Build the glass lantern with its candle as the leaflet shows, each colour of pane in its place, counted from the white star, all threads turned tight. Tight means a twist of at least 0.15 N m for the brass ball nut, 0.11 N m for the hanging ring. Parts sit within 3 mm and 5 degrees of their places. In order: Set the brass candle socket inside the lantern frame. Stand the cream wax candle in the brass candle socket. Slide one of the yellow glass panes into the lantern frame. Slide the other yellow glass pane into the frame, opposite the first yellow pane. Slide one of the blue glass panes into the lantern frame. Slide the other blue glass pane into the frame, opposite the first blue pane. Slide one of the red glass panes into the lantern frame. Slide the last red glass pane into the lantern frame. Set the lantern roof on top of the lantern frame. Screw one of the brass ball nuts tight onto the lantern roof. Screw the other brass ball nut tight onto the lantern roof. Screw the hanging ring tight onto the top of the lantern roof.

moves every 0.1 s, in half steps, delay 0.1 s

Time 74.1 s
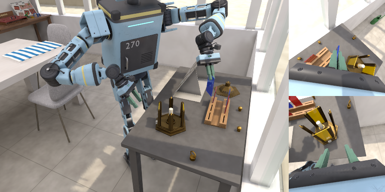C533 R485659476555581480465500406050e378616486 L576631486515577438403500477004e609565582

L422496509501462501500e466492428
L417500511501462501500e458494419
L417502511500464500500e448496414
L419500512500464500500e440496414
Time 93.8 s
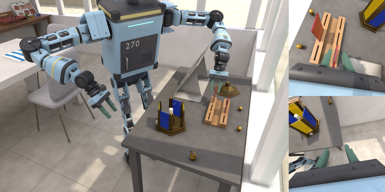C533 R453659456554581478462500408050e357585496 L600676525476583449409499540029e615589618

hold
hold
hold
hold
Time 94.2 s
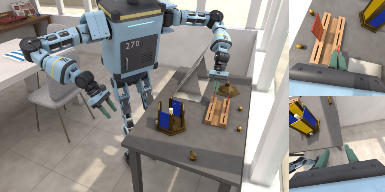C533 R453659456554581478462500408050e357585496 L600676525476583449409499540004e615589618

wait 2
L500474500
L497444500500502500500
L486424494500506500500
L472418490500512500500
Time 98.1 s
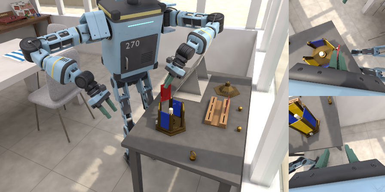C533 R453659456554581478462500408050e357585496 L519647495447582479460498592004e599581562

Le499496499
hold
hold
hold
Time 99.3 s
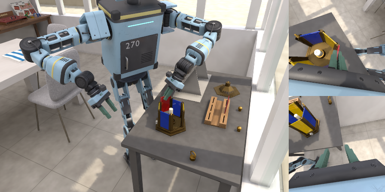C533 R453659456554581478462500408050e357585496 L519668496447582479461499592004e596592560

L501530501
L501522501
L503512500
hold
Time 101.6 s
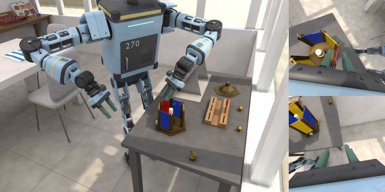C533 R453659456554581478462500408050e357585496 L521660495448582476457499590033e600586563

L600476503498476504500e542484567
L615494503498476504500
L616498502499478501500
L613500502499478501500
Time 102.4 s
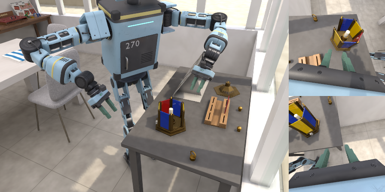C533 R453659456554581478462500408050e357585496 L567654496456580458430499571033e612587591

L615500503499476501500
L615500503499478501500
L615504503499476501500
L612520503497474503500
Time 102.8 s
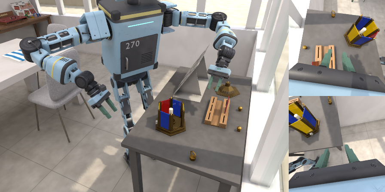C533 R453659456554581478462500408050e357585496 L588654496462578451420499560033e614587597

L598534503496474501500
L564548501497478500500
L530548500499484499500
L507530499500492500500
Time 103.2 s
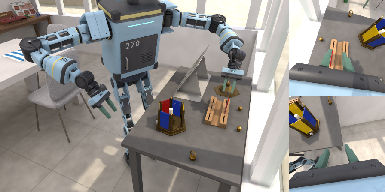C533 R453659456554581478462500408050e357585496 L608661497471577443410499545033e614592599

hold
hold
L500502500
hold
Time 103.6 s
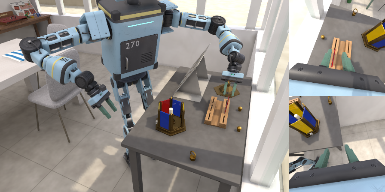C533 R453659456554581478462500408050e357585496 L609665497473577442409499541033e613593599

L500504500
L500518500
L503532500500498500500
L503540500
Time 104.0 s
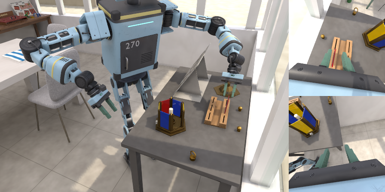C533 R453659456554581478462500408050e357585496 L609669497473577442409498541033e613595598

L503538500
L500534500
L500526500
L500514500
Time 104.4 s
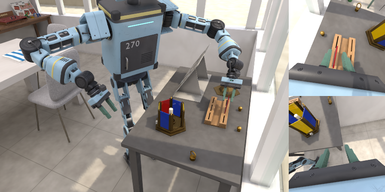C533 R453659456554581478462500408050e357585496 L610676497473577442409498541033e612599597

hold
hold
L500500500500500500468
hold
hold
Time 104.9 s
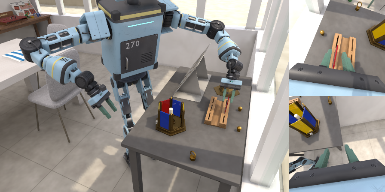C533 R453659456554581478462500408050e357585496 L610676497473577442409499541026e612600597

hold
hold
hold
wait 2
L500472500e506478503
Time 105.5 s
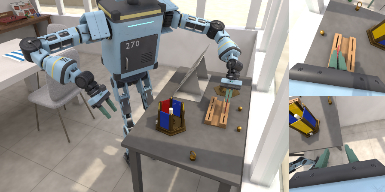C533 R453659456554581478462500408050e357585496 L610676497473577442409499541004e612600597

L499442499500502500500e509462510
L483422491500506500500e508456506
L464420487500514500500
L449412479500520500500
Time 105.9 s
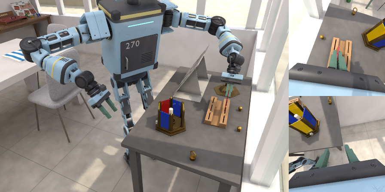C533 R453659456554581478462500408050e357585496 L606662495470577443411499545004e613591598

L439412475500524500500
L429414470500526500500
L423422470500526500500
L414440465500526500500
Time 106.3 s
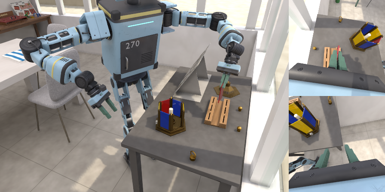C533 R453659456554581478462500408050e357585496 L592644489461577450420499561004e613585592

L407458461500526500500e485480443
L400480456501526501500e479488433
L397492456499526501500e473498429
L397498456499524501500
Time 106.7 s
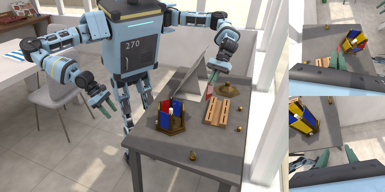C533 R453659456554581478462500408050e357585496 L574638482452577457432498573004e610582583

L397500456500524500500
L396502457500524500500
L397500456500524500500
L397498456500524500500
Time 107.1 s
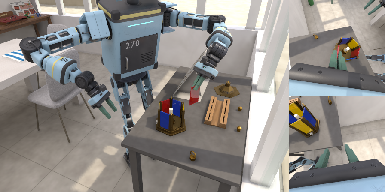C533 R453659456554581478462500408050e357585496 L549638472444577468448498586004e599584563

L403502459500522500500
L425512468497516500500
L453520481497510500500
L481514491500506500500
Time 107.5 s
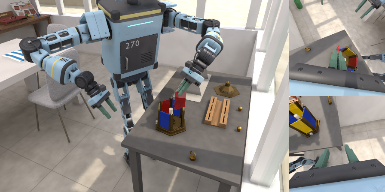C533 R453659456554581478462500408050e357585496 L533640465441577474459499591004e590586553

L496504498
hold
hold
hold
L500504500
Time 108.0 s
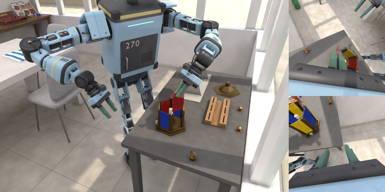C533 R453659456554581478462500408050e357585496 L532641465440577476461499592004e588588551

L501510501500498500500
L501512501
L501510501e504500502
L500510500499500501500e503500500
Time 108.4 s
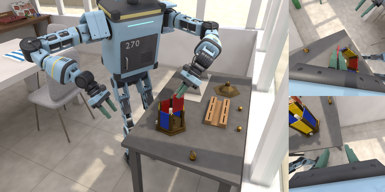C533 R453659456554581478462500408050e357585496 L532643465441577475460499592004e589588551

L500512500
L500510500
L500512500
L500512500
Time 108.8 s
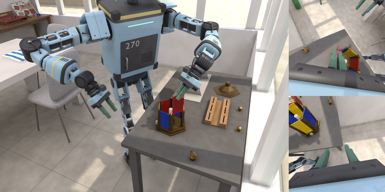C533 R453659456554581478462500408050e357585496 L532646465440576475460499592004e589589551

L500508500
L500504500
hold
hold
L500522500
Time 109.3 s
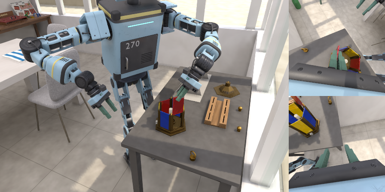C533 R453659456554581478462500408050e357585496 L532647465440576475460499592004e588590551

L500546500
L500562500
L501562499
L501566501
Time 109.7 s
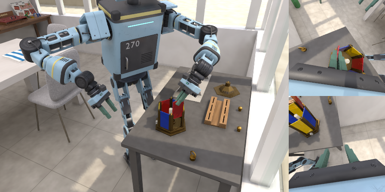C533 R453659456554581478462500408050e357585496 L532655465440576475460499592004e587595550

L501564501
L500556500
L500542500
L500530500
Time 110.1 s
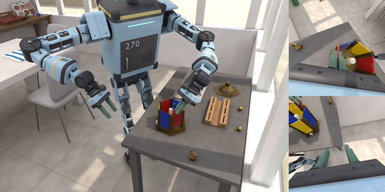C533 R453659456554581478462500408050e357585496 L532670465440576475460499592004e583604550

L501522501
hold
hold
hold
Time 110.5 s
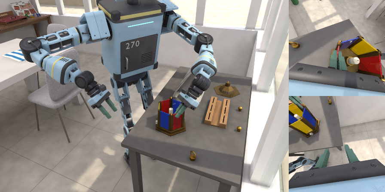C533 R453659456554581478462500408050e357585496 L531673465440576475460499592004e582606550

L500502500500500500514
hold
L500500500
hold
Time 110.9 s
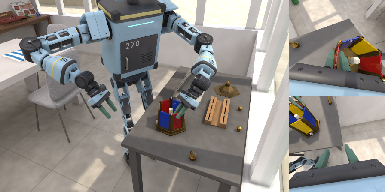C533 R453659456554581478462500408050e357585496 L532673465440576475460499592018e582606550

L500484500
L500456500
L515438508500498500540
L541440527500496500540
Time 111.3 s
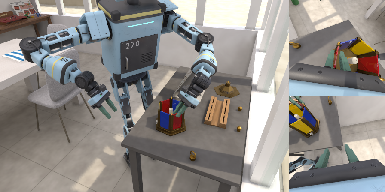C533 R453659456554581478462500408050e357585496 L532667465440576474460499592018e585601551

L567454544500496500540e561462552
L583468552500494500528
L588476555500494503500
L589482559500494503500
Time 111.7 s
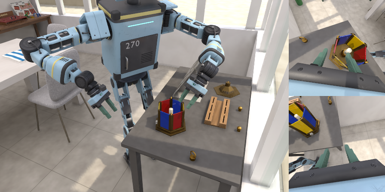C533 R453659456554581478462500408050e357585496 L547658474442576472456500590065e599595564

L589484559500494500500
L588486560500494500500
L588490560501494501500
L588494563501492501500e531490572
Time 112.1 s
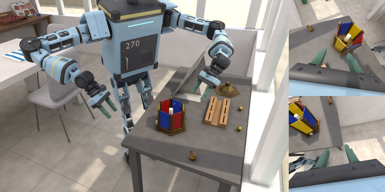C533 R453659456554581478462500408050e357585496 L566655487442576469452500588065e608594580

L586496565500492500500e527488573
L585498566500494500500e522492572
L582502569501494501500e517496571
L580502573501494501500e514496571
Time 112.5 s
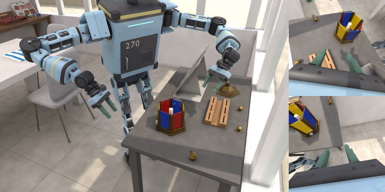C533 R453659456554581478462500408050e357585496 L582654499444575466448500585065e612592592

L576498574499492501500
L572500578500492500500
L570500579500494500500
L567504582500494500500
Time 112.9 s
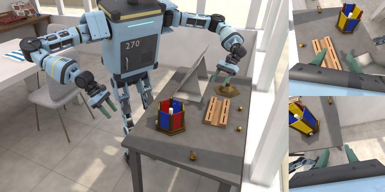C533 R453659456554581478462500408050e357585496 L601654517446575462442499582065e615591612

L566510584500492500500
L564516585501492501500
L561526585501494501500
L560536583500494500500
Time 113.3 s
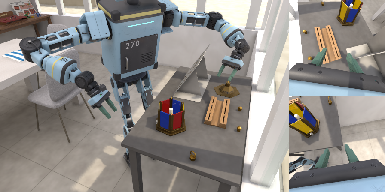C533 R453659456554581478462500408050e357585496 L613656532447575460438499579065e614591622

L557544580500492500500
L553550579500492500500
L549554577500494500500e495504518
L551554576500494500500
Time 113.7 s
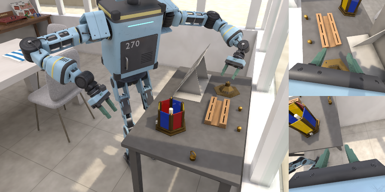C533 R453659456554581478462500408050e357585496 L627666552449574456434499575065e612592631

L545546564500494500500
L533536551500494500500
L520522531
hold
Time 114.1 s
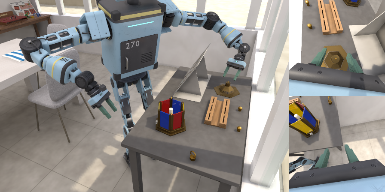C533 R453659456554581478462500408050e357585496 L636675565451574454431499572065e612594632

L501502501
hold
hold
L496516496
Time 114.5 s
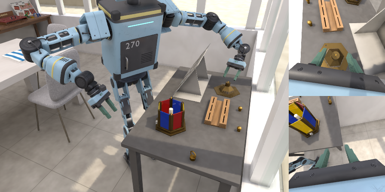C533 R453659456554581478462500408050e357585496 L636676565451574454431499572065e612594632

L492532494
L493542495
L499542499
L499536499
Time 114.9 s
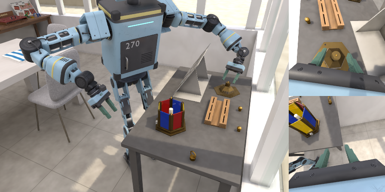C533 R453659456554581478462500408050e357585496 L635684564451574454431499572065e612599628

L500528500
L501516501
L500506500
hold
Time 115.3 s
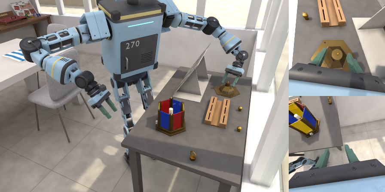C533 R453659456554581478462500408050e357585496 L635687565451574454431499572065e611601626

L500500500500500500460
L500500500500500500460
L500500500500500500460
L500500500500500500470
hold
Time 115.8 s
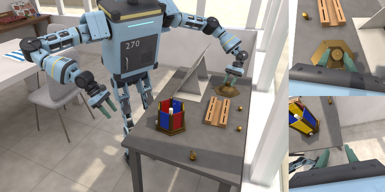C533 R453659456554581478462500408050e357585496 L635687565451574454431499572035e611601626

hold
hold
hold
L499474493
L497446481
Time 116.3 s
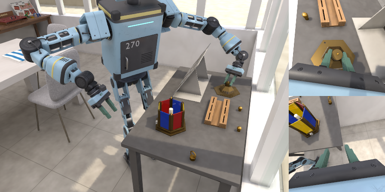C533 R453659456554581478462500408050e357585496 L635686564451574454431499572031e612600627

L492428456
L487424436499502501500
L486422423
L486424420500502500500e510476472
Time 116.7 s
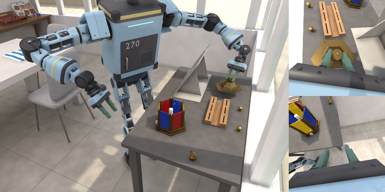C533 R453659456554581478462500408050e357585496 L633670552451574454431499573031e613594627

L485426422500502500500
L485426422499502501500
L482432421499502501500
L480436416
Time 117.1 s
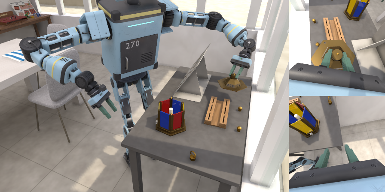C533 R453659456554581478462500408050e357585496 L630657537450574455432499574031e614591622

L474444413
L470456408500502500500
L464472405
L457484403e496494425
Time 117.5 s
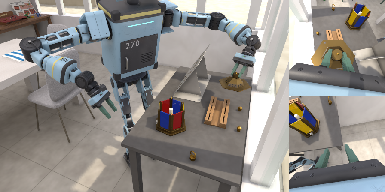C533 R453659456554581478462500408050e357585496 L623646515449574456434499575031e615589606

L449492409497502500500
L437496417
L422500433500502500500
L410498449
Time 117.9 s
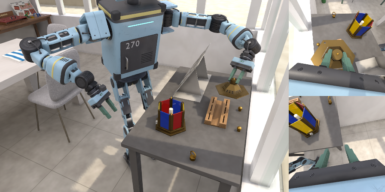C533 R453659456554581478462500408050e357585496 L609646498449574457435499576031e613589593

L401496469500502500500
L396498484e500488497
L394498494
L392496501499502501500
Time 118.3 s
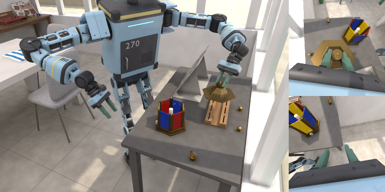C533 R453659456554581478462500408050e357585496 L590646493449574457435499576031e613588592

L392500507
L393496508500502500500
L395496512
L395498515500504500500e497480479
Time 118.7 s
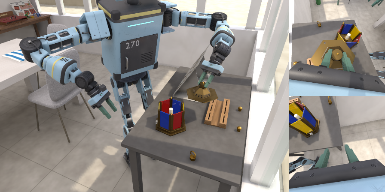C533 R453659456554581478462500408050e357585496 L564646495449574457436500577031e612585591

L394498518e494478473
L402498517e491478470
L420496514e490482471
L444500510501502501500e492488477
